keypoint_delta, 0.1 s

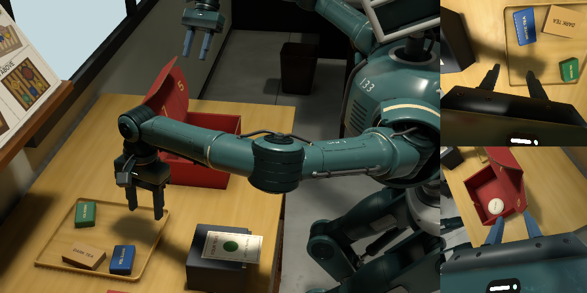R -88 624 1356, -27 79 -55, -88 3 47, 42. L -180 750 855, -3 100 -6, -88 0 48, 56. Base. Camera 1644, -2 57 82, 100 3 0

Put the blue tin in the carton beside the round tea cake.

R500500500 L481504477497500489507500511 B500500500
